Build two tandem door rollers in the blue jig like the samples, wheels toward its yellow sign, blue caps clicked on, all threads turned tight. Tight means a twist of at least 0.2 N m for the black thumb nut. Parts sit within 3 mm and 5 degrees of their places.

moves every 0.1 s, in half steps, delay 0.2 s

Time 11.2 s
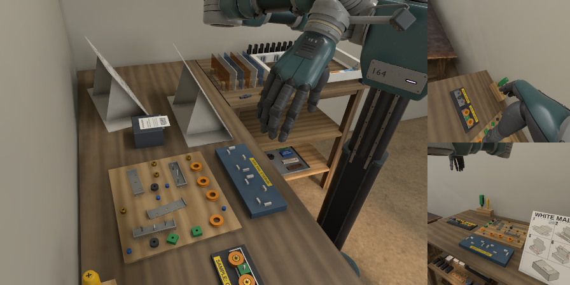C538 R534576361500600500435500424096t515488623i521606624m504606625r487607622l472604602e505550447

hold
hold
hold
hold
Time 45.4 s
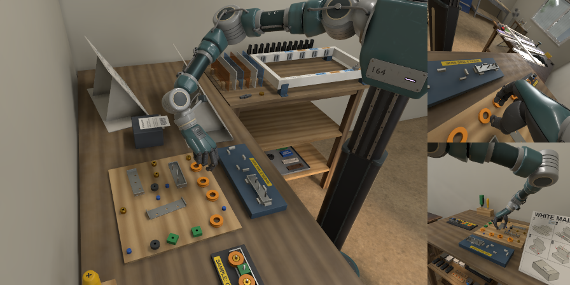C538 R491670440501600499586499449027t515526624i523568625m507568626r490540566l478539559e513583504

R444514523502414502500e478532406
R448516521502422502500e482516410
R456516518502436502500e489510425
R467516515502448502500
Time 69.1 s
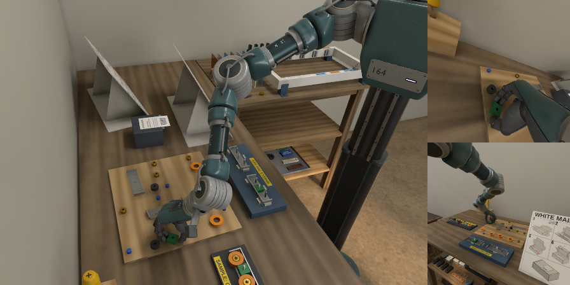C538 R474687380500600500404500528027t515526624i524567626m506568625r490541566l479539560e514597444

Rt500499500i500498499m500495500
Rm500495500
Rt501505499i499497499m500499499r500500499
Rt501511497i499495499m500499498r500500497l500500498
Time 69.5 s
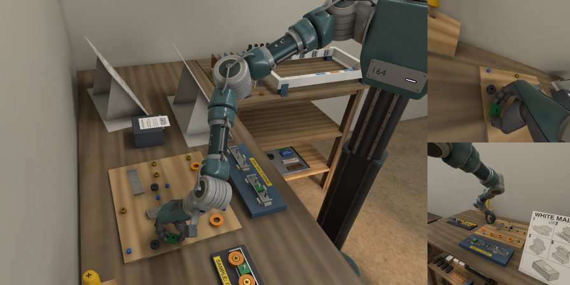C538 R474687380500600500404500528024t515524625i524564625m506563626r490541566l479539560e514596445

Rt501515497i499493499m500498498l501500497
Rt501513497m500496499r500500497
R504490500r500500497l501501497
R504476502m499495498
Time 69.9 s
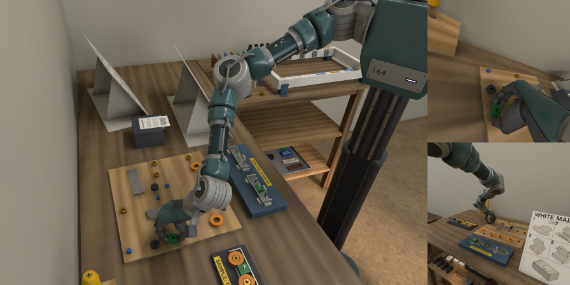C538 R474687380500600500404500528022t514528624i524563626m507565625r490540563l479539557e514596445

R505456507r500500497l500500498
R512442517500498500500r500500497l500500498e475464532
R527438539500494500500
R544448568500488500500r500501497l500501498
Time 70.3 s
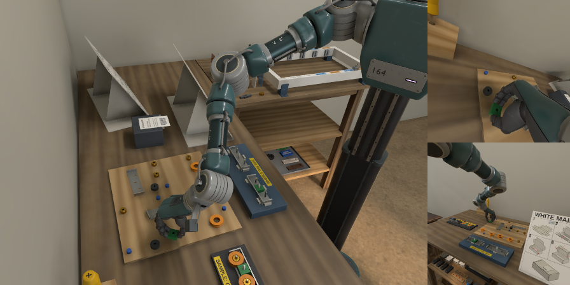C538 R475679381500600500404500527022t514527624i524563626m506565625r490540560l479540555e510592449

R558464592500484500500
R565480606500480500500r500501498l500501498e484472609
R570492611500478500500e492470608
R572496609502476498500
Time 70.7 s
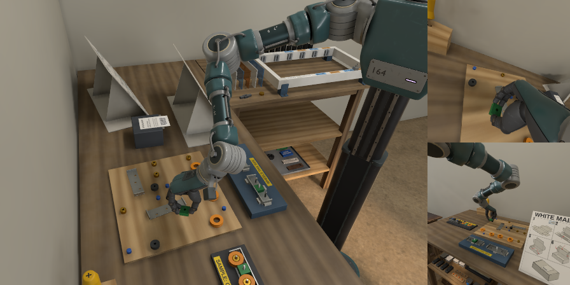C538 R486671401499600499401499515022t514527624i524563626m506565625r490541557l478541552e505585469

R572500609502476498500i498492498m500496499r500501499
R570500609500476498500
R570500611500478500500
R570498611500478500500
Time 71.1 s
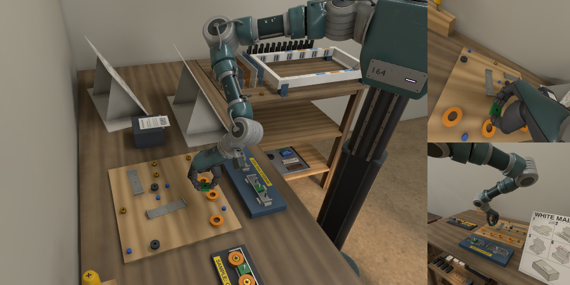C538 R500671424500600500400500498022t514527624i523563626m506565625r490542556l478541551e507580491

R570500611500478500500
R570500609500478500500
R567500604500476500500
R562498596500476498500
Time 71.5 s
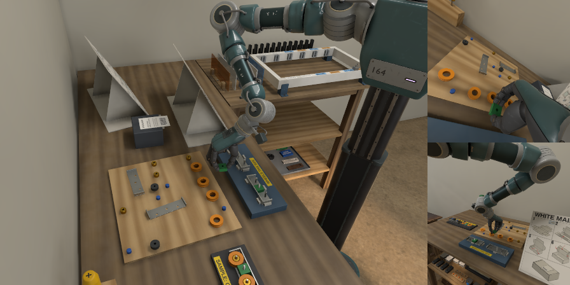C538 R512671444499600500401499484022t514527624i523563626m506565625r490542556l478541551e514574510

R553500583500478498500
R544504566500482500500
R532510547500486500500
R520514528500490500500
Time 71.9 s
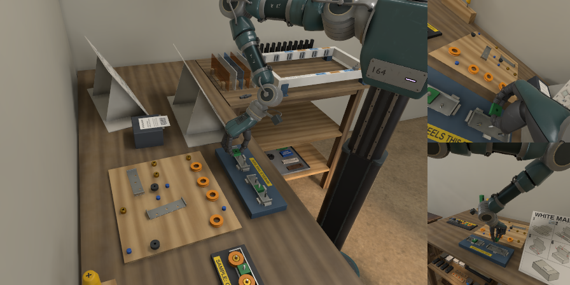C538 R524672463500600500405500468022t514527624i523563626m506565625r490542556l478541551e520565522

R509514513
hold
hold
hold
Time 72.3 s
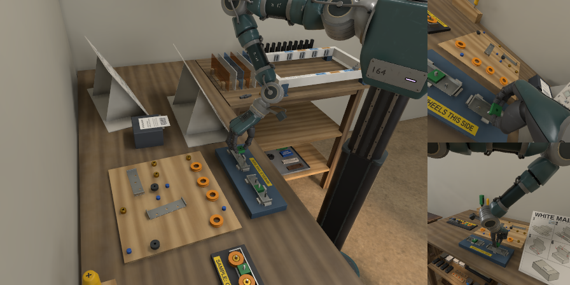C538 R526674465500600500406500465022t514527624i523563626m506565625r490542556l478541551e521565522

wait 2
R500500498
hold
R500500498
hold
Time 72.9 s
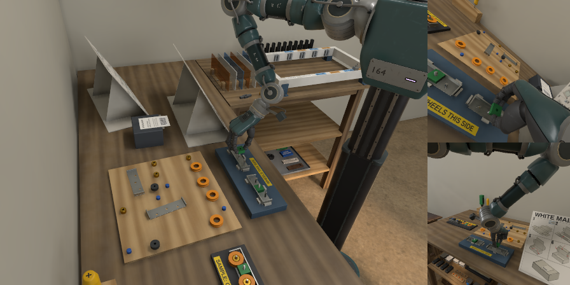C538 R526674465500600500406500465022t514527624i523563626m506565625r490542556l478541551e521565522

Rt502510498i499492497r500501499
hold
R502502498500502500500
R502506496500508500500
R502510496500508500500
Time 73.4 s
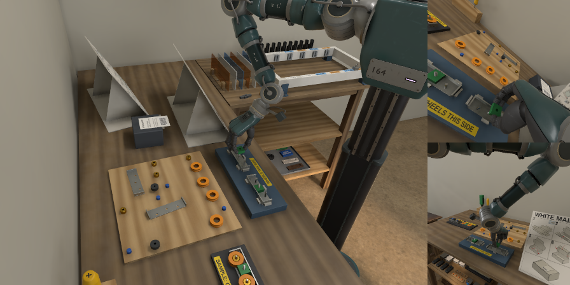C538 R526674465500600500406500465022t514527624i523563625m506564625r490543556l478541551e521565522

R500510498
R502510500502502500500
R502512500
R502516498
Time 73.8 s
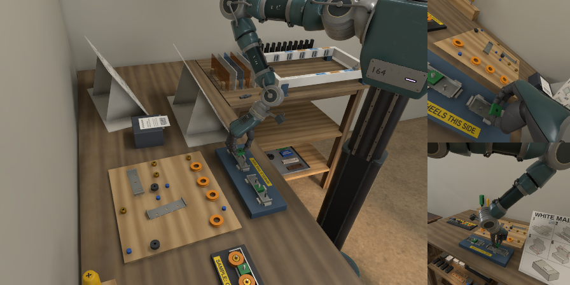C538 R525676465500600500405500469022t514527624i523563625m506564625r490543556l478541551e520568520

R502518498
R504514500
hold
R502500498
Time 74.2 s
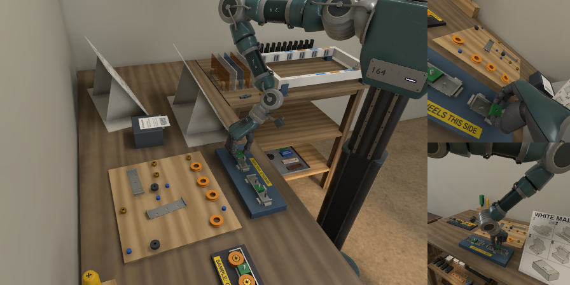C538 R525679465500600500405500469022t514527624i523563625m506564625r490543556l478541551e519570519

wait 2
Rt501506499i500496499m500499500
Rt500501500i500500501m500499500
Rt500499500i500501500m500501500
Rt500498500i500502500m500502500
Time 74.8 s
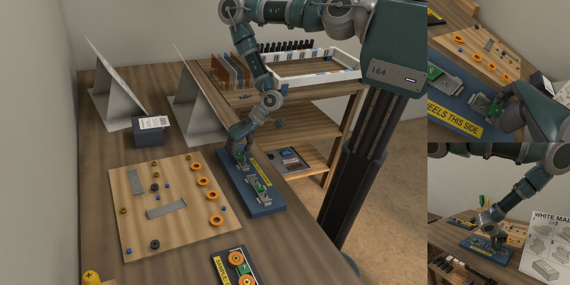C538 R525680465500600500405500469023t514526625i524563626m506564625r490543556l478541551e518570519

Rt500498500i500502499m500503500
Rt500497500i500503500m500504500
R502500500t501497500i500506500m500505500r500498504l500499502
Rt501498500m500504500l501498505
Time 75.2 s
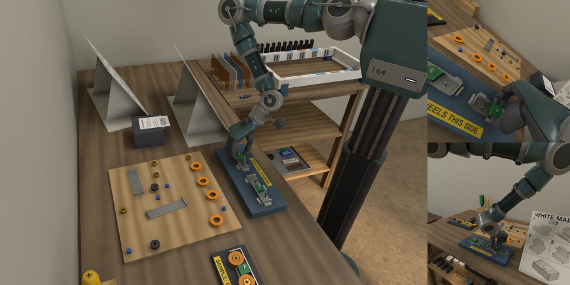C538 R525680464500600500405500469027t514524625i524565625m506566625r490543556l478541551e518570518

Ri500504500r500498507l500499504
hold
R502490500r500499504l500500502
R502476500
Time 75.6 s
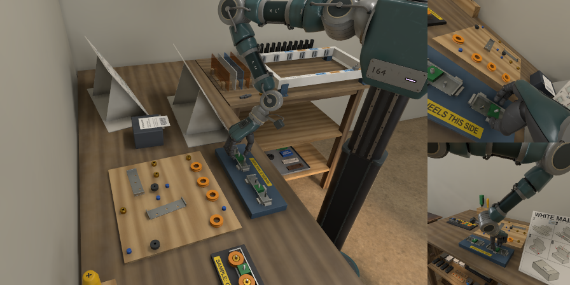C538 R525680465500600500405500469034t515522625i524571625m506571625r490540562l478540556e518570518

R490464495t500501500r500500502
R469460489r500500502l500500502
R440468480
R412482474498498500500
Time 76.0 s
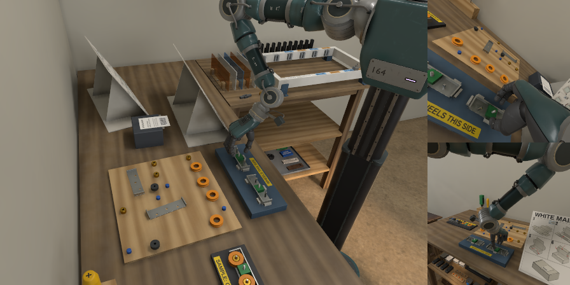C538 R524675464500600500405500469034t515522625i524571625m506571625r490540564l478540557e520565522

R392494468l501499501
R383496465500498500500
R379498463
R377498463500498502500
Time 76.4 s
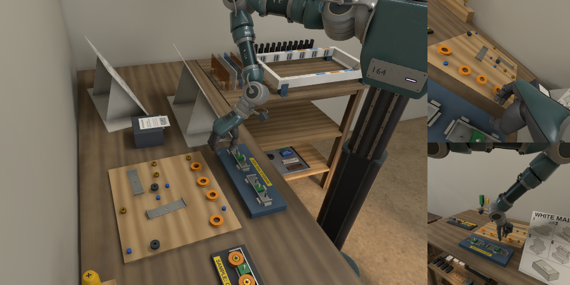C538 R502671458501600500405501468033t515523625i524571625m506571625r490540566l479539559e521562523

R379498465500498502500
R379498465500496502500
R384498467e472520459
R394502468
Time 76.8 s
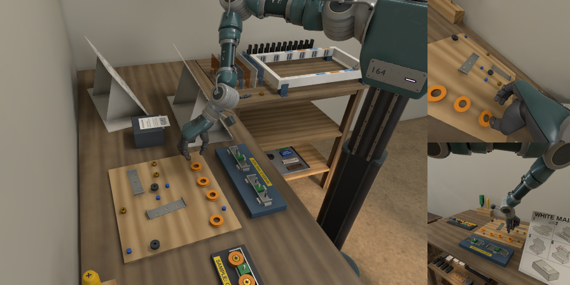C538 R479671452500600500406500467033t515523625i524571625m506571625r490540566l479539559e517566518

R410508474500498502500
R431522482
R455524488
R478524494
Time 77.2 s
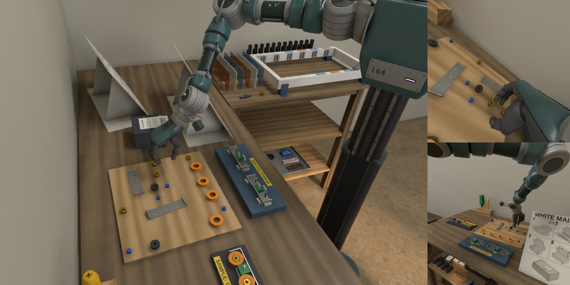C538 R458673446500600500406500465033t515523625i524571625m506571625r490540566l479539559e512571508

R494518499
R502510502
hold
R504498500
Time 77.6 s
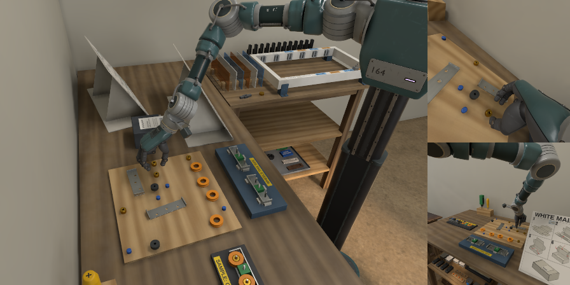C538 R453678444500600500406500465033t515523625i524571625m506571625r490540566l479539559e511573505

hold
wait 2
R504496500
hold
hold
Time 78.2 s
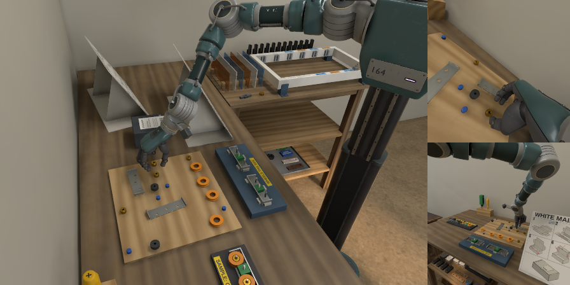C538 R453678444500600500406500465033t515523625i524571625m506571625r490540566l479539559e511573505

hold
R506516503500498500500t500501500i500499500m500499500
R506532503t501506499i500497500m500498500
R506538503t500503500i500498500
R504534498t500503500m500499500
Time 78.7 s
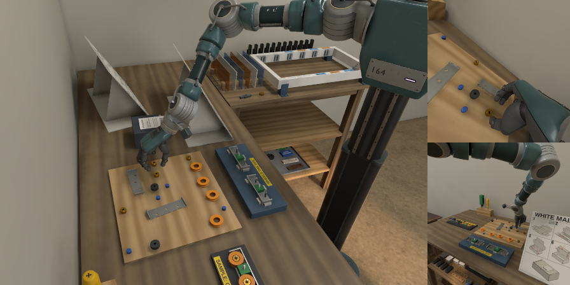C538 R454679445500600500407500464033t515523625i524571625m506571625r490540566l479539559e511575504

R502526500t500505499i500497499m500497499r500500499l500501499
R504516500t500501500i500499500m501500500r499500500l500500501
R504506502t500504499i500497500m500498500r500500499l500501500
Rt500498501i500500501r500500501l500500501
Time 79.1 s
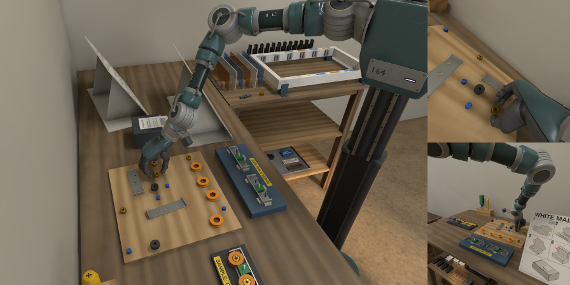C538 R454686445500600500407500464024t515529624i524567625m506568625r490540565l479539559e510578501

hold
hold
Rt500503500i500496500m500498501
Rt500506500i500493500m500496501
R502498500m500495500
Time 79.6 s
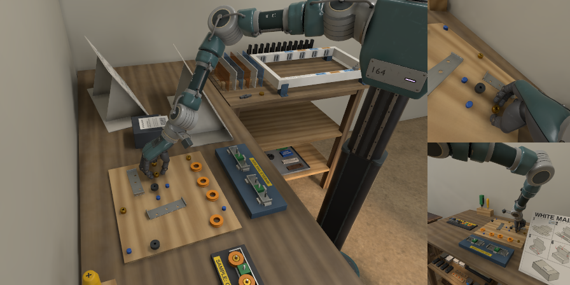C538 R454687445500600500407500464024t515528625i524567626m506567625r490540566l479539560e510578501

Rt500505500i500493500m500494500
Rt500505500i500493500m500494500
Rt500501500i500497500m500495500
Rt500505498i499497498m500499498r500500499
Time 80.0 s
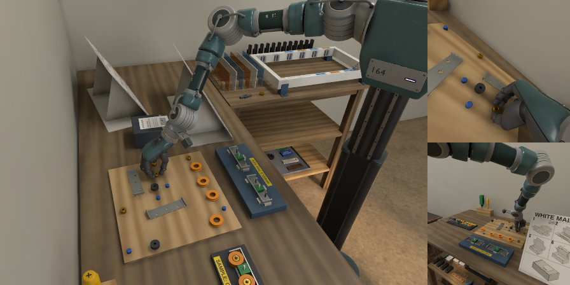C538 R454687445500600500407500464013t515532625i524560626m506561626r490540566l479539560e510578501

Rt501511497i499496498m500498498r500500498l500500498
R504498500t501515495i499494497m500497497r500500497l501500497
R506482499t501513496i499494498m500495498r500500497
R510466497i499493498m500494498r500500497l501501497
